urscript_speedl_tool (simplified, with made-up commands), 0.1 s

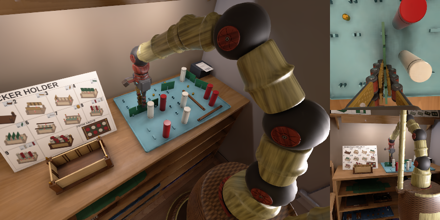R -81 591 610, 0 100 0, 55 0 -83, 4. Base. Camera 1458, 5 72 69, 100 -7 0

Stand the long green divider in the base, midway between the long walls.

speedl(in_tool([-0.005, -0.001, -0.089, 0.00, 0.00, 0.00]), a=5)
rq_move(255)
set_base([0.000, 0.000, 0.00])
